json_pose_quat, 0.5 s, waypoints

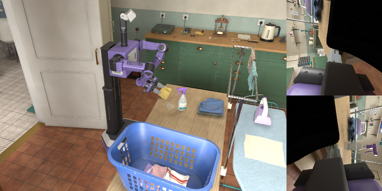R 401 -15 836, 91 0 -41, 41 0 91, 2. L 402 108 836, 91 1 -41, -41 0 -91, 2. Base. Camera 936 -1914 2032, -29 80 -53, 94 34 -1
{"right": {"position": [0.401, -0.015, 0.836], "rotation": [0.383, 0.593, 0.595, 0.384], "gripper": 0.002}, "left": {"position": [0.402, 0.108, 0.836], "rotation": [0.387, -0.595, 0.591, -0.382], "gripper": 0.002}, "base": [0.000, 0.000, 0.000]}

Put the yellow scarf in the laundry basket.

{"right": {"position": [0.459, -0.032, 0.911], "rotation": [0.195, 0.678, 0.682, 0.194], "gripper": 0.000}, "left": {"position": [0.458, 0.091, 0.909], "rotation": [0.199, -0.683, 0.676, -0.192], "gripper": 0.000}}
